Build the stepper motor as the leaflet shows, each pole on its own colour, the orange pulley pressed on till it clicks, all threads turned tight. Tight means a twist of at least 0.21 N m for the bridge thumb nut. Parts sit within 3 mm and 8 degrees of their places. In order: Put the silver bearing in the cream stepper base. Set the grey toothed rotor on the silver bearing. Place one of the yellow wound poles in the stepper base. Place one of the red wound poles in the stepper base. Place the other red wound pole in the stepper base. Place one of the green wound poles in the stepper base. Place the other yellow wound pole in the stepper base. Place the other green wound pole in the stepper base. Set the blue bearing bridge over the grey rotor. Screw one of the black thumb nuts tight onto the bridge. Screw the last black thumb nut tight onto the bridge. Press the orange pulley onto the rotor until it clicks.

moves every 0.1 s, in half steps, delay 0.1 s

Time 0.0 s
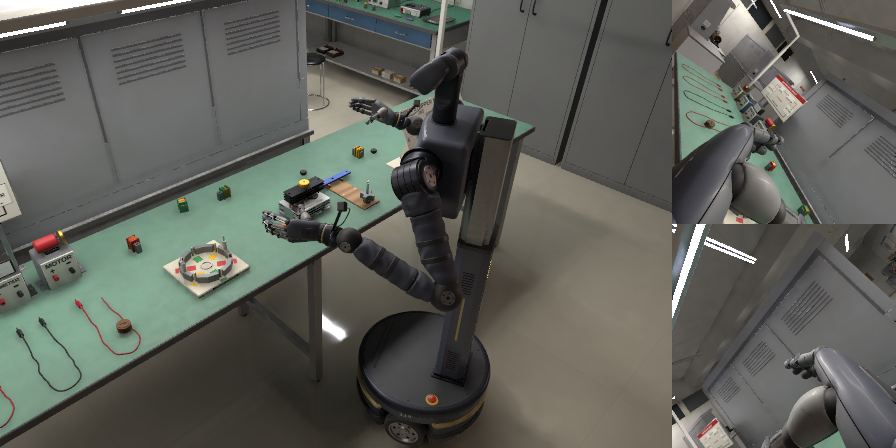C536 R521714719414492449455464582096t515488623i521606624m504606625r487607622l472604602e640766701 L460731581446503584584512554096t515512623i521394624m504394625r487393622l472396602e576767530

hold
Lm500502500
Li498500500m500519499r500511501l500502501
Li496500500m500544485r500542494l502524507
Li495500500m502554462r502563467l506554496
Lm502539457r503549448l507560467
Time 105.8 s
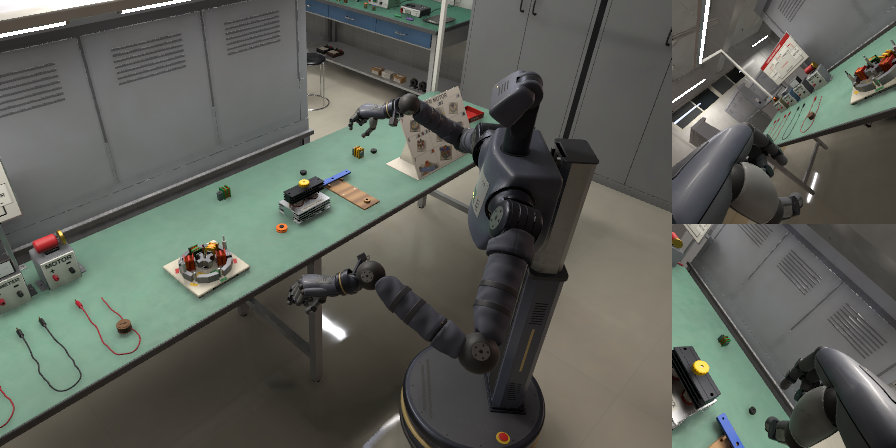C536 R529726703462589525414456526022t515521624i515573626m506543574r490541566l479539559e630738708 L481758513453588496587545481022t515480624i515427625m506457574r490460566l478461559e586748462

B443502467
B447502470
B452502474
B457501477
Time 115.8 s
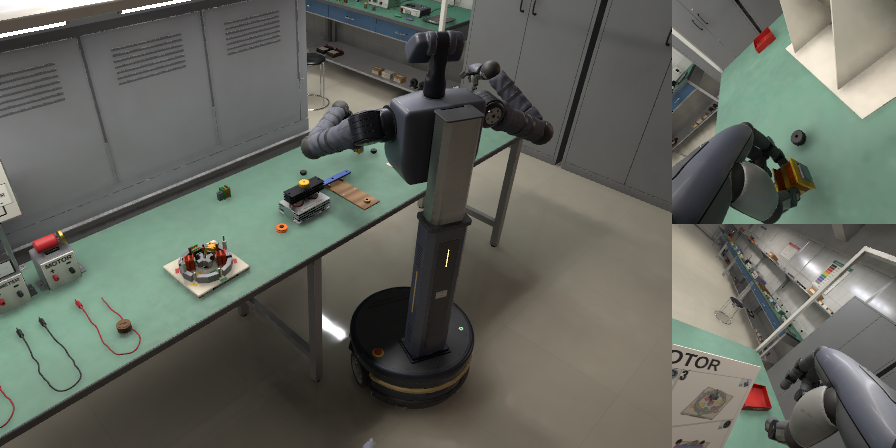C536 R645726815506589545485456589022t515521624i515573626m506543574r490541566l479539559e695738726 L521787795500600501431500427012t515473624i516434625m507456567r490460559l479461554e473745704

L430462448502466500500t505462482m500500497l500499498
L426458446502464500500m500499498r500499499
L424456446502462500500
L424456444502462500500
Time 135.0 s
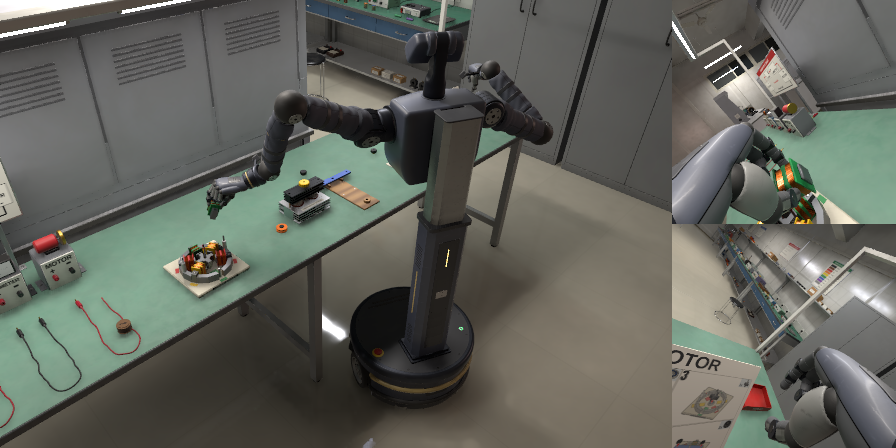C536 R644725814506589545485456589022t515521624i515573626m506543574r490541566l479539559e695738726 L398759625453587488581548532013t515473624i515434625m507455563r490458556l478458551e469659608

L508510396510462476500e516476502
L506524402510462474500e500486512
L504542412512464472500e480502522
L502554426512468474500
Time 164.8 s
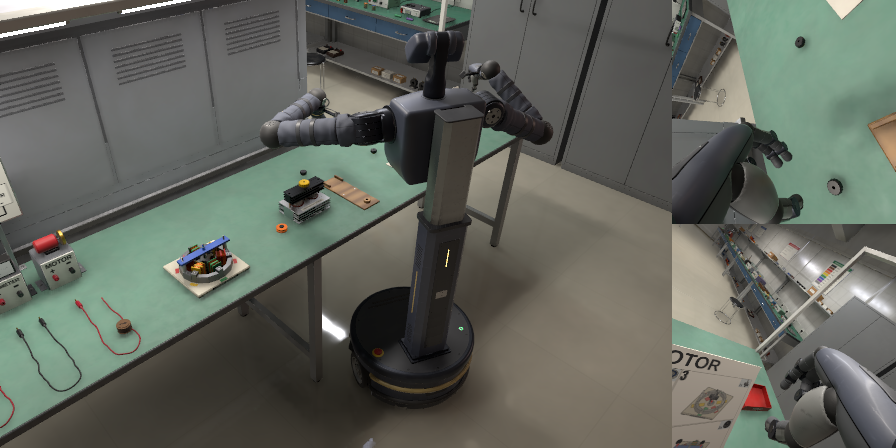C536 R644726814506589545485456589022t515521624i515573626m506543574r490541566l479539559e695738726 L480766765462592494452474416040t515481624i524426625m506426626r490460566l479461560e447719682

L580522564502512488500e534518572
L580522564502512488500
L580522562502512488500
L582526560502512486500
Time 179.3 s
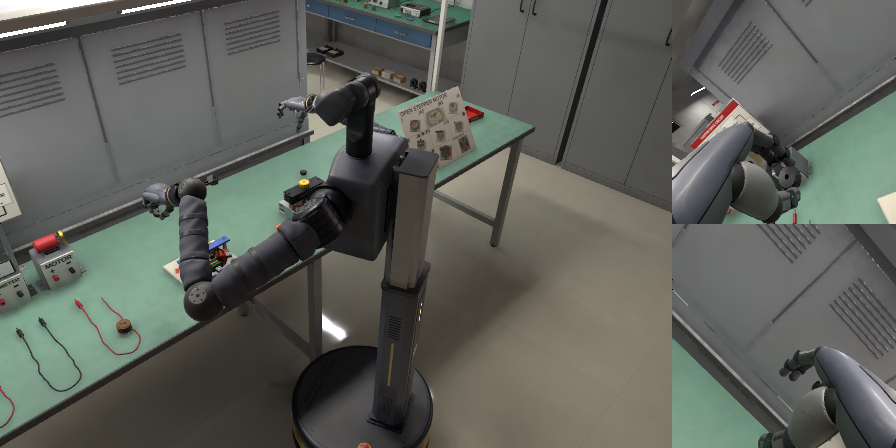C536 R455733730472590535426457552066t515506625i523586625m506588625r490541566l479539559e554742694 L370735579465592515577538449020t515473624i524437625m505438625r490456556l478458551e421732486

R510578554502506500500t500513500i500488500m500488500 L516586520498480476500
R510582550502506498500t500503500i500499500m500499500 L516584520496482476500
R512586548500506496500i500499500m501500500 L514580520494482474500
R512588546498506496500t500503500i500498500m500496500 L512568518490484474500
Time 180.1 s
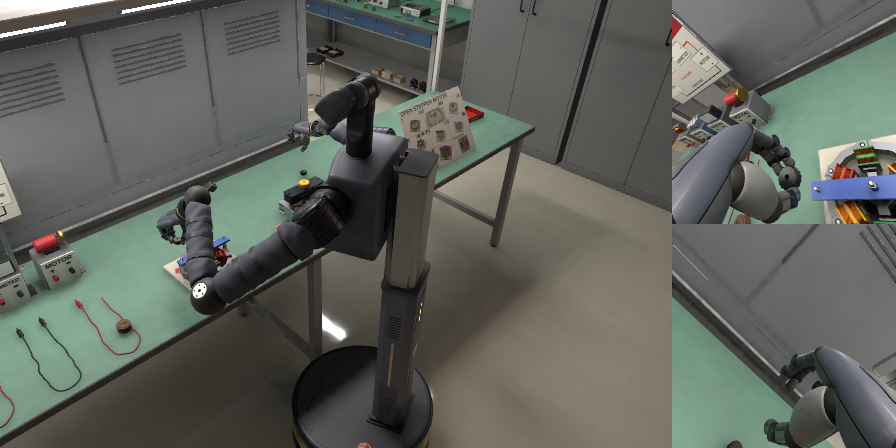C536 R460769750482594529427468561039t515520624i523574625m506575625r490541566l479539559e556751687 L376763586498600501594502466020t515473624i524437625m505438625r490456556l478458551e419742502

R508550532472504482500m500500501 L502526502
R508540526472502484500i500502500 L500520500
R508532522474502486500m500499499 L500512498500500500500
R508524518480502488500 L500506498
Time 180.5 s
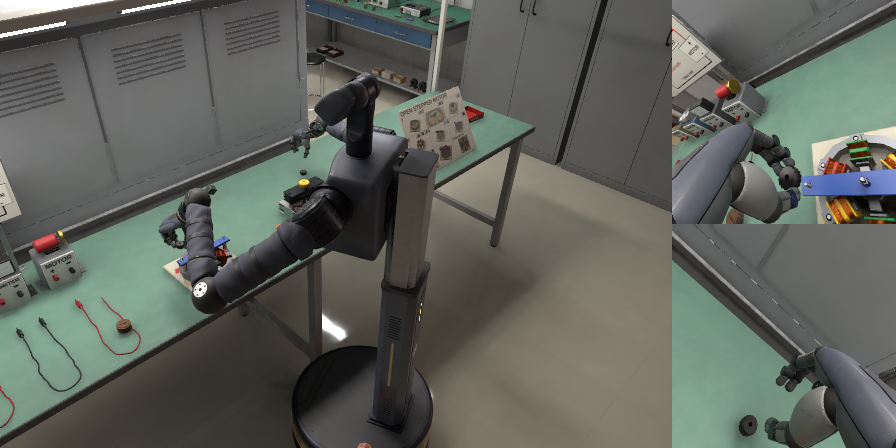C536 R462780756495600508426490566040t515519624i523574625m506574626r490541566l479539559e550746694 L377767586500600499594500467020t515473624i524437625m505438625r490456556l478458551e420743503

R508516514484502490500
R506508506490500494500
L500500500
hold
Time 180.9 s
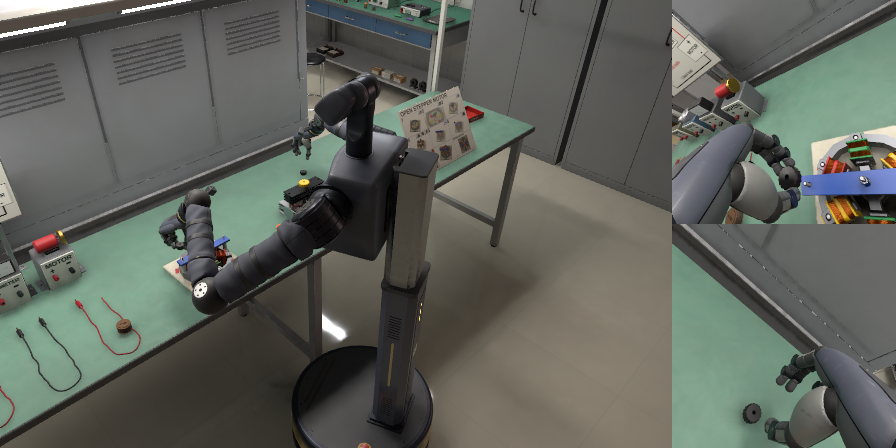C536 R464782757500600500426499567040t515519624i523575625m506574625r490541566l479539559e547744696 L377768586500600499594500467020t515473624i524437625m505438625r490456556l478458551e420743503

R500498500
hold
R500522500 L500508500500500498500
R500552498 L500518500
R502566498500500498500 L498522500
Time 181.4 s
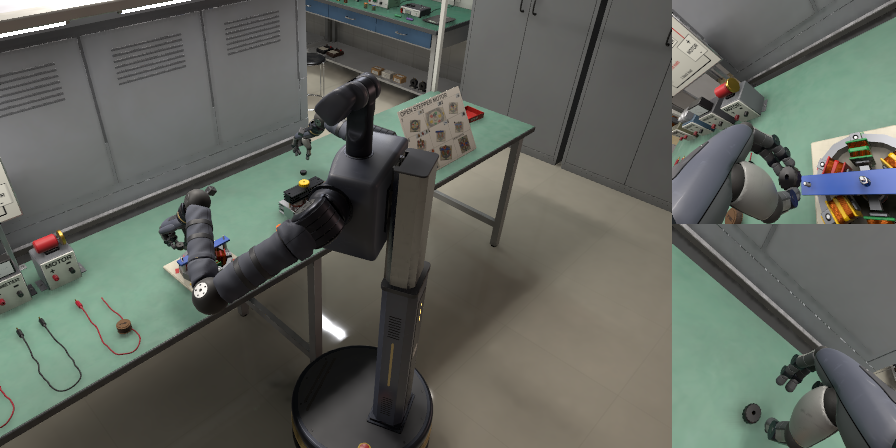C536 R464785757499600501426499567040t515519624i523575625m506574625r490541566l479539559e546746694 L377769586501600499594499467020t515473624i524437625m505438625r490456556l478458551e420744503

R502560500 L498522500
R500548500 L500520500
R500540498 L502518500
R500528498 L500514500
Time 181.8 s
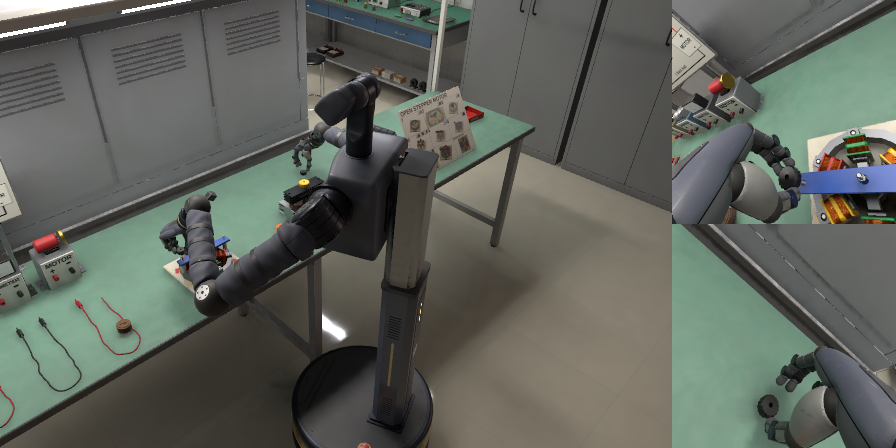C536 R464796757500600500426500567040t515519624i523575625m506574625r490541566l479539559e545749692 L376773586501600499594499467020t515473624i524437625m505438625r490456556l478458551e421745502

R500520500 L500510500t501480494m501508497
R500510500 L500506498
R500504500 L498506498
hold
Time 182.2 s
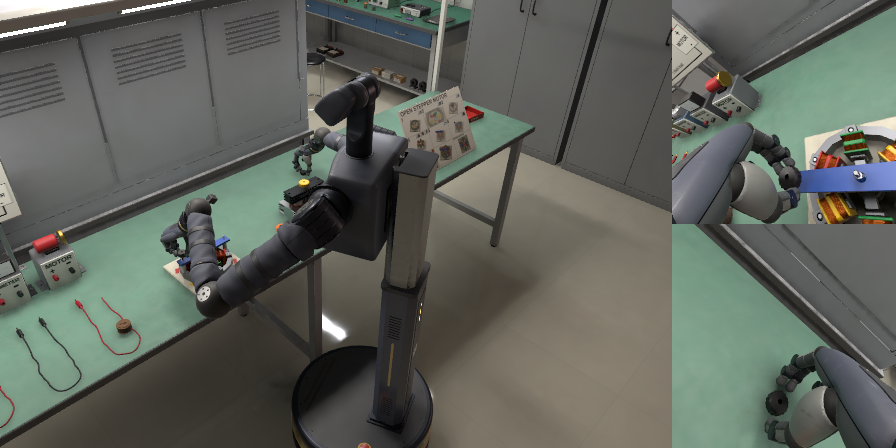C536 R464801757500600501426500567040t515519624i523575625m506574625r490541566l479539559e544751691 L376776586501600499594499467020t515473624i524437625m507438626r490456556l478458551e422746502

L498504500
hold
L500504498
L500506498
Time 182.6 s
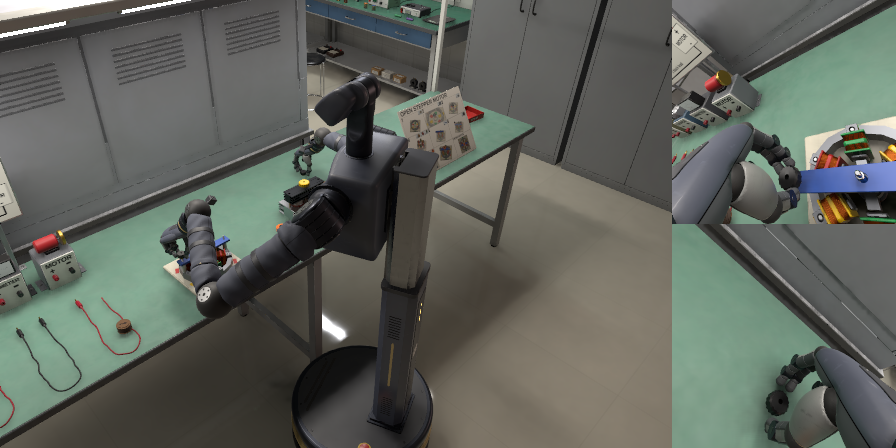C536 R464801757500600501426500567040t515519624i523575625m506574625r490541566l479539559e544751691 L376777586501600499594499467020t514473624i524437625m507438626r490456556l478458551e422746502

L500510500
L502510502
L502508500
L502506500
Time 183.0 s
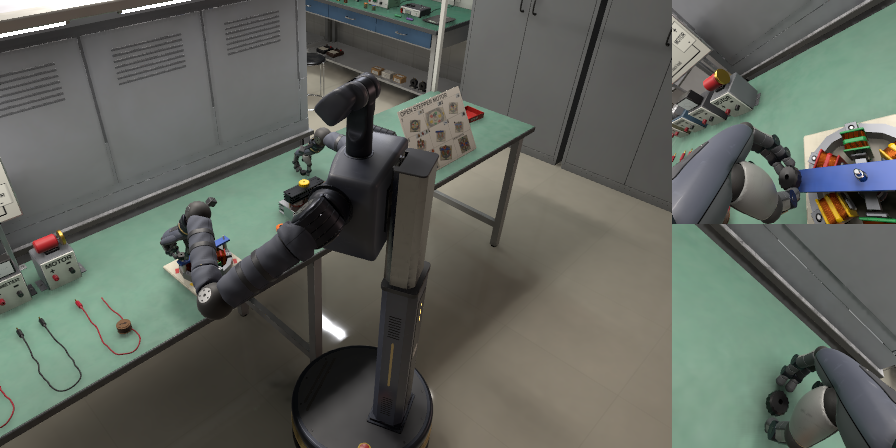C536 R464801757500600501426500567040t515519624i523575625m506574625r490541566l479539559e544751691 L376778586501600499594499467020t514473624i524437625m507438626r490456556l478458551e423747502

hold
hold
L502502502500546498500t503480494m499509496
L502502502500590498500
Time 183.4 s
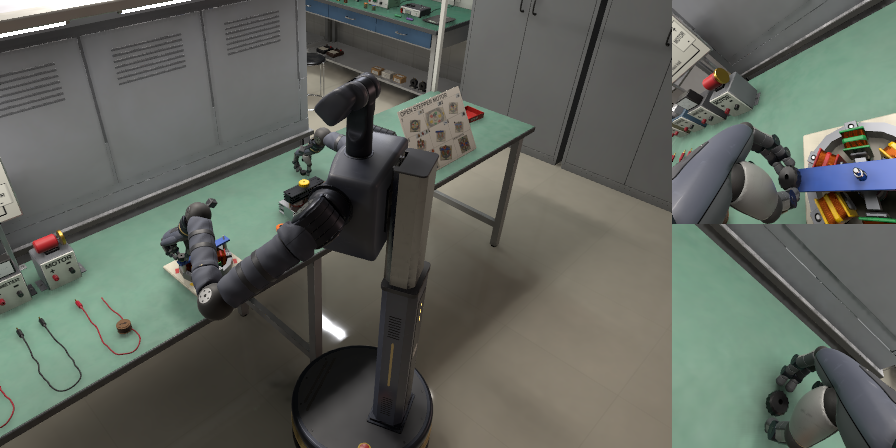C536 R464801757500600501426500567040t515519624i523575625m506574625r490541566l479539559e544751691 L376779586501600499593499462020t513473624i524437625m507437626r490456556l478458551e423746499

L502502500502600500500e490452452
L502500500502596500500
L502500500502592500500
L502502500502592500500
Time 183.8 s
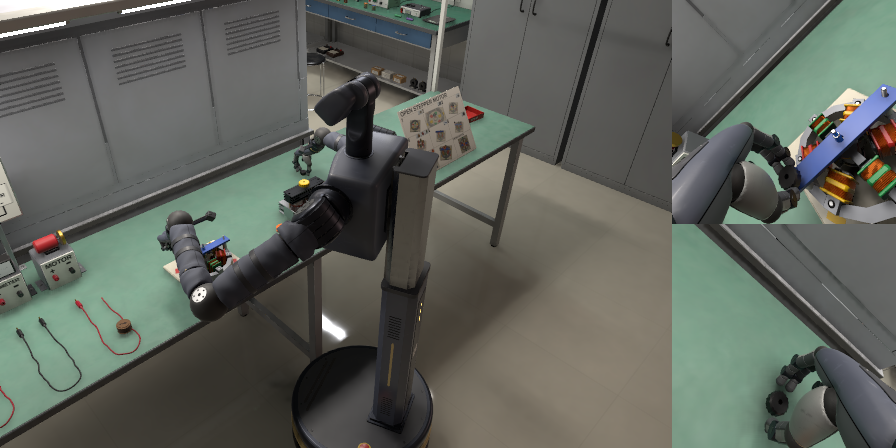C536 R464801757500600501426500567040t515519624i523575625m506574625r490541566l479539559e544751691 L376779586500600499551499414020t515472624i524436625m506438625r490456556l478458551e421739493

L502500500502580500500
L502500500500546500500
hold
hold
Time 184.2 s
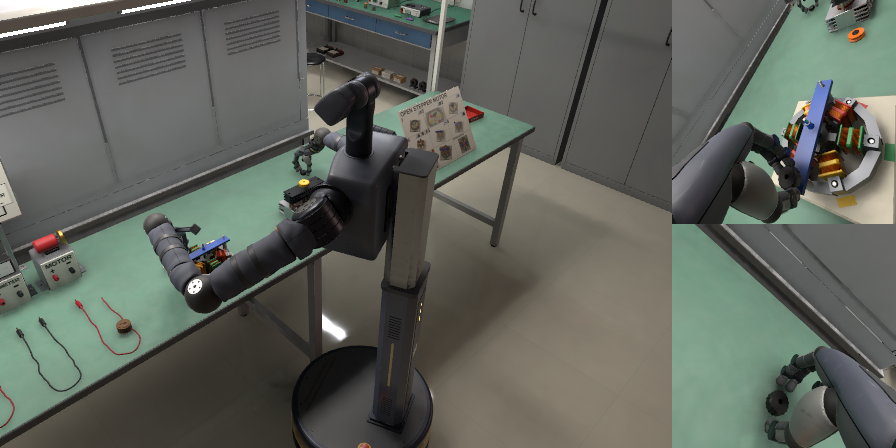C536 R464801757500600501426500567040t515519624i523575625m506574625r490541566l479539559e544751691 L376779586500600499500499400020t515473624i524436625m506438625r490456556l478458551e418736497

L502500498500460500500t503482495i498510497m500508497
L502500500500420500500t501492498i499504499m500504499e530538478
L504500500500402500500t500501500i500499500m499500500e548580502
L502500500502394500500t501502500i500498500m500499500e550590528
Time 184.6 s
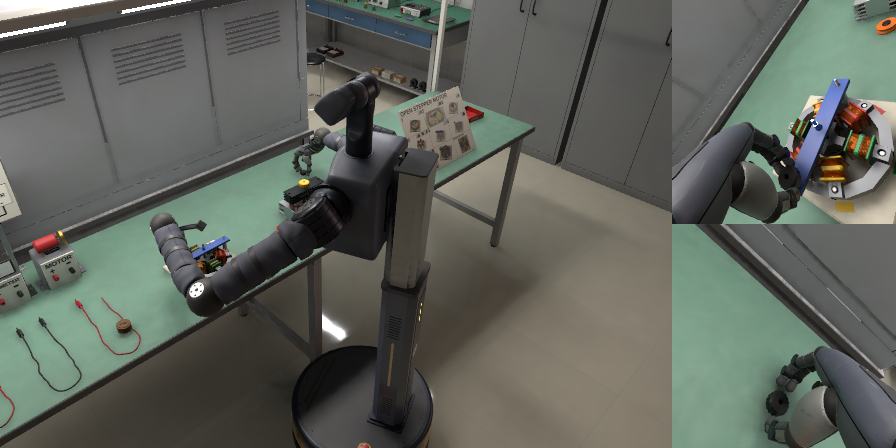C536 R464801757500600501426500567040t515519624i523575625m506574625r490541566l479539559e544751691 L376779586500600499536499407022t513473624i524436625m507437626r490456556l478458551e423744496

L502500500500388500500t502503500i500497500m500498500
L500500498500388502500t502503500i500496500m500497499
L488494492506420512500i500495500m500494499r500501502l500501501
L474490484510464524500m500495499r500502506l501502505
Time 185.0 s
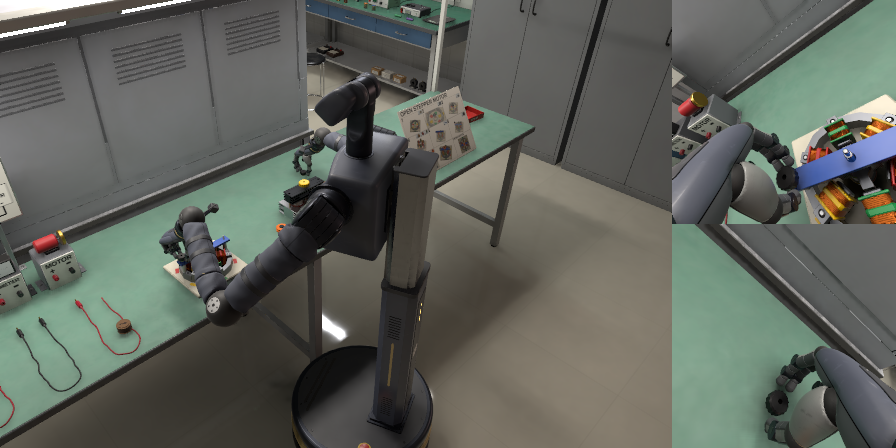C536 R464802757500600501426500567040t515519624i523575625m506574625r490541566l479539559e544751691 L376779586500600500591500459029t515477624i524432625m506432626r490457556l478458551e429756504

L466488486512492532500m500497500r500501503l500501503
L468490492512498534500i500499500r500503504l501501505
L470494508508500524500t500493500r500501505l501501504
L472498522t502492499r500501505
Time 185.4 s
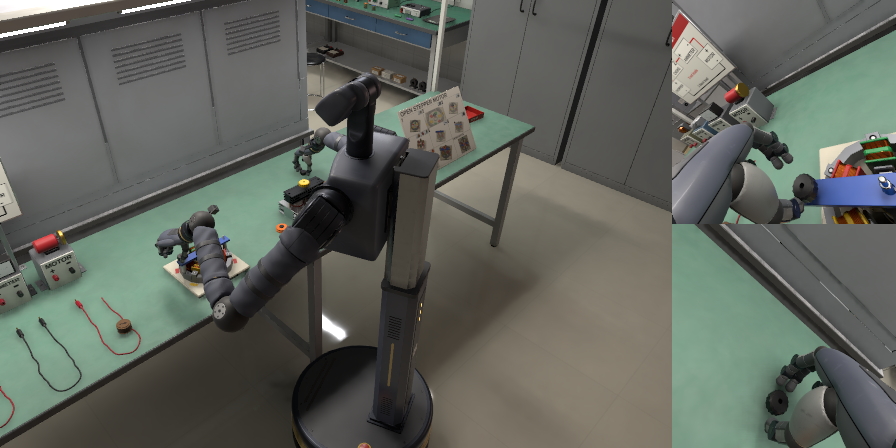C536 R464801757500600501426500567040t515519624i523575625m506574625r490541566l479539559e544751691 L369777584478597508592523468040t513484625i524429625m506428625r490460562l478460556e432757500

L484498534t504491499r500500502l500500502
L502498540t505493499r500500501l500500501
L522500534t507496500
L534500520t507502501
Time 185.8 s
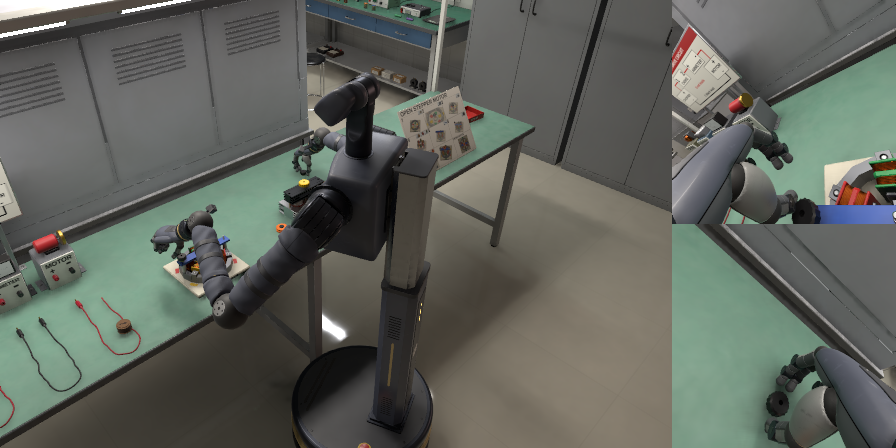C536 R464801757500600501426500567040t515519624i523575625m506574625r490541566l479539559e544751691 L366777589476597508591525468029t511472623i524429625m506428625r490460565l479461559e431758505

L536502504t505506502
L534504490t503508502
L524502476t499510502
L510500468t497509501
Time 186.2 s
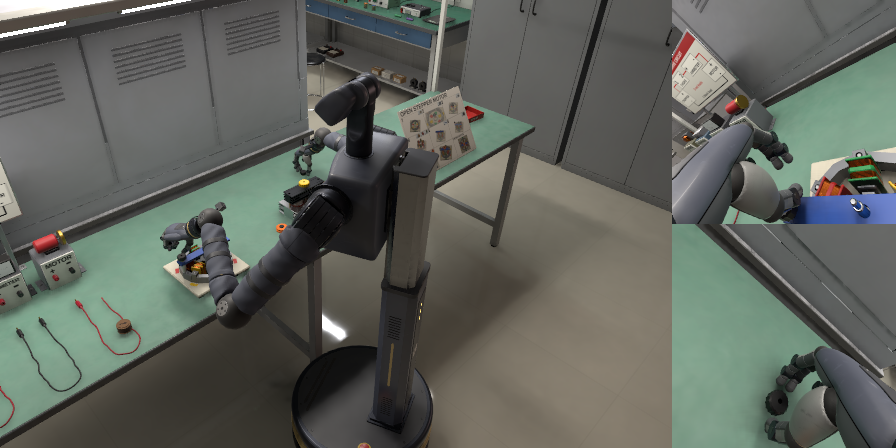C536 R464802757500600501426500567040t515519624i523575625m506574625r490541566l479539559e544751691 L373777591476597509591526468028t520471624i524429625m506428625r490460566l479461559e433760505

L496502468t495508501
L482502470t493505501
L472502480t492501500
L464500492t492497499
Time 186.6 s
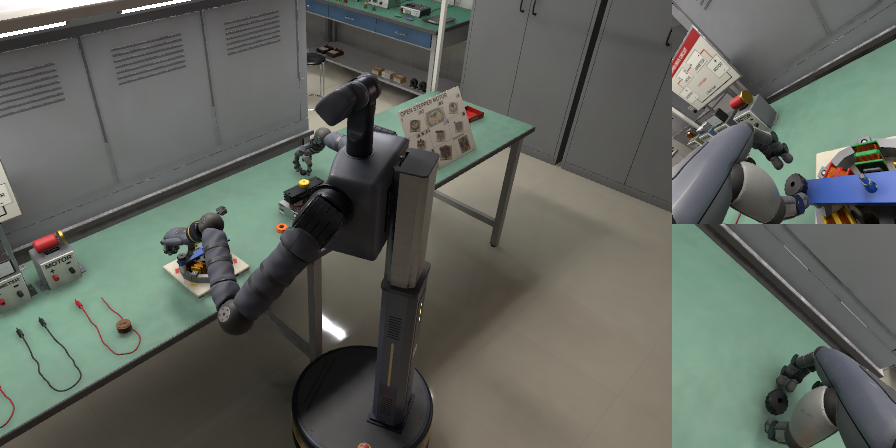C536 R464801757500600501426500567040t515519624i523575625m506574625r490541566l479539559e544751691 L373777585476597509591525468041t519485626i524429625m506428625r490460566l479461559e434759499

L464500508t494493499
L470500522t498491499
L484498532t501490499
L502498538t505491499
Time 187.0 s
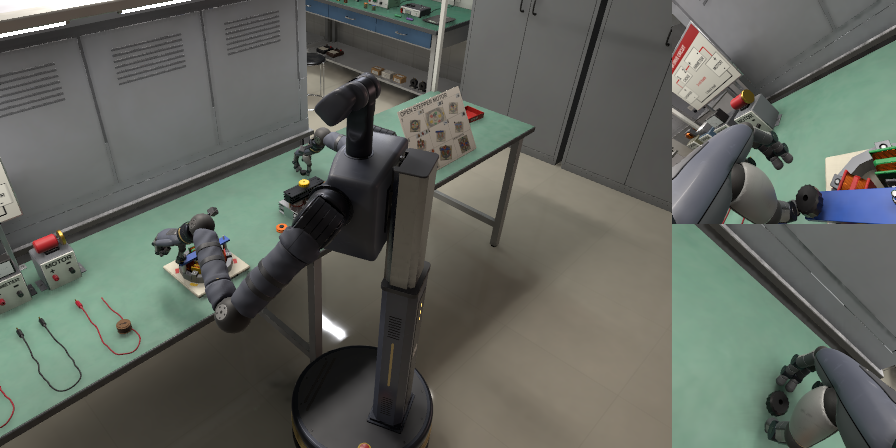C536 R464801757500600501426500567040t515519624i523575625m506574625r490541566l479539559e544751691 L366778586476597508591525468039t507482624i524429625m506428625r490460566l479461559e432758503

L520498534t509493500
L534502522t510499501
L538502506t509505502e510506494
L536504492t506509502e510504482
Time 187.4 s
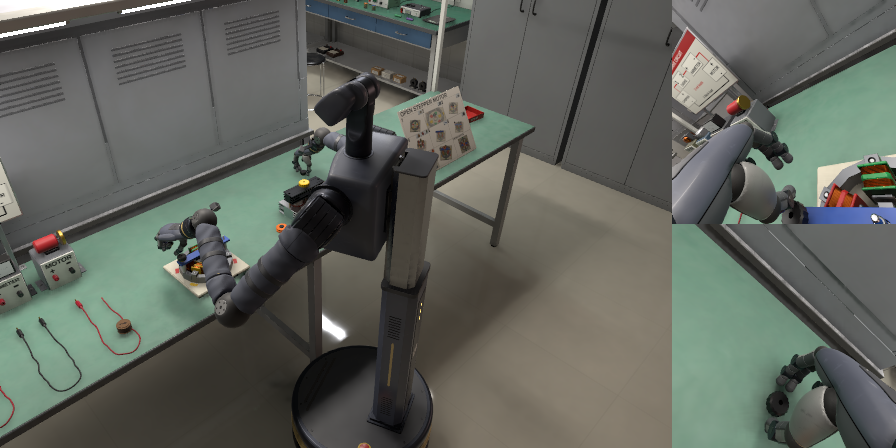C536 R464802757500600501426500567040t515519624i523575625m506574625r490541566l479539559e544751691 L370777592476597509591526468023t514467622i524429625m506428625r490460566l479461559e432760506

L524504478t502512502
L514504468t498512502
L498504466t496512502
L482502468t493509501
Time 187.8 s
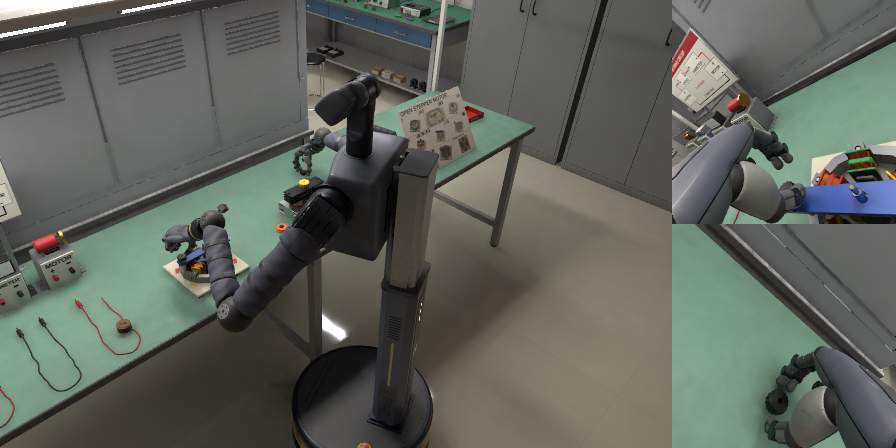C536 R464802757500600501426500567040t515519624i523575625m506574625r490541566l479539559e544751691 L375777588476597509591526468031t523475624i524429625m506428625r490460566l479461559e434760502

L472502478t491504500
L466502492t491498500
L464500508t494494499
L468500522t497491499
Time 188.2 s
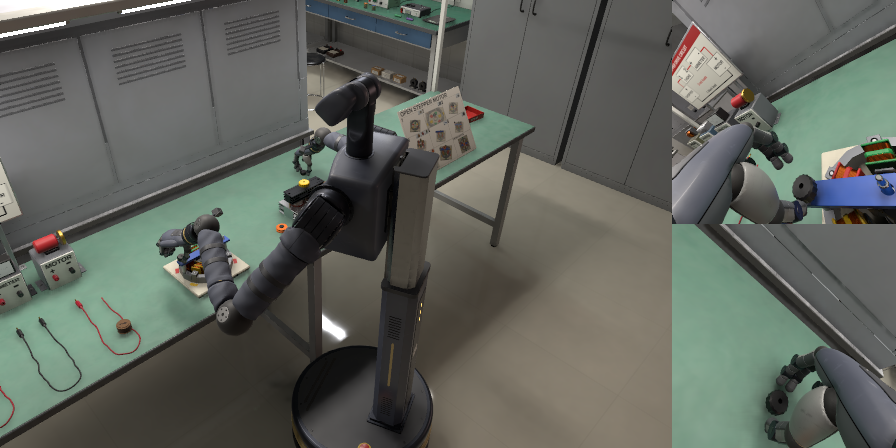C536 R464801757500600501426500567040t515519624i523575625m506574625r490541566l479539559e544751691 L369778584476597508591525468044t513488625i524429625m506428625r490460566l479461559e433758500

L484498532t501489499
L504498538t504490500
L520498534t509492500
R502500502 L536502524t510497501
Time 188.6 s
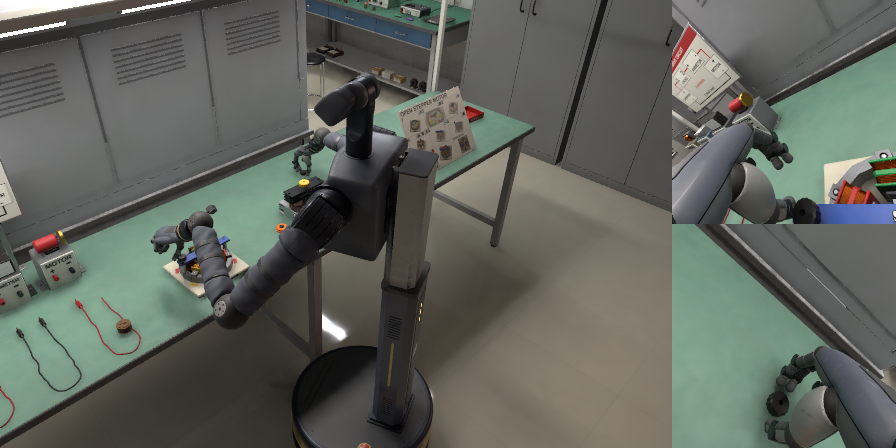C536 R464801757500600501426500567040t515519624i523575625m506574625r490541566l479539559e544751691 L366777589476597508591525468032t506476623i524429625m506428625r490460566l479461559e431758505

L538506508498500490500t509503501
L530508490492500476500t506508502
L522510476488498470500t503511502
R498500498 L518514466488498468500t499513502
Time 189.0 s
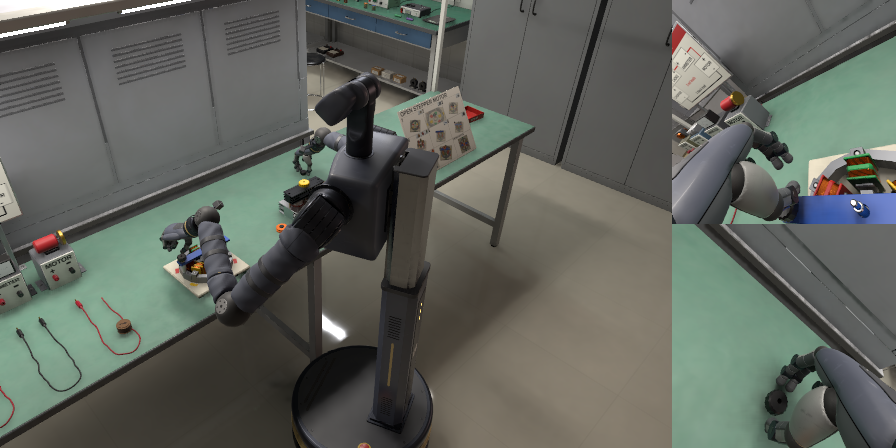C536 R464801757500600501426500567040t515519624i523575625m506574625r490541566l479539559e544751691 L374778591487599505593514467025t521469623i524429625m506428625r490460566l479461559e431758508

L512512472492500476500t496512502e490486490
L504502486t494507501
Lt496500500
Lt498497499
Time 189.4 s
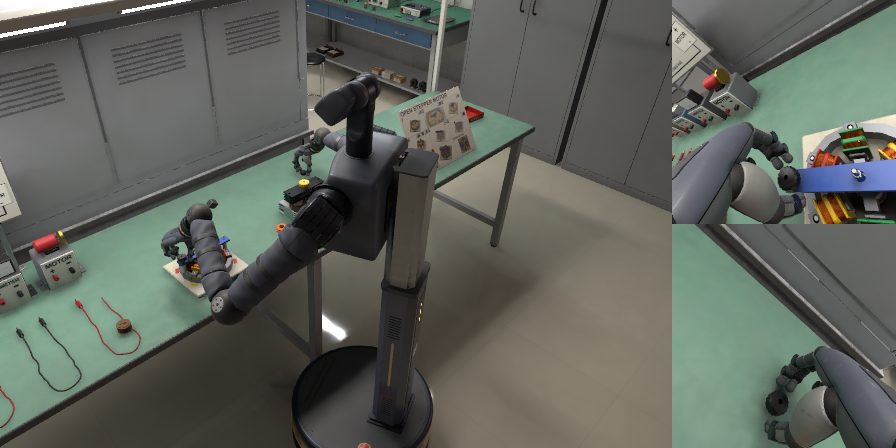C536 R464801757500600501426500567040t515519624i523575625m506574625r490541566l479539559e544751691 L376780586500600500594500467038t518481625i524429625m506428625r490460566l479461559e429757506

hold
hold
L484496490504500512500t499499500
L470492484510500526500
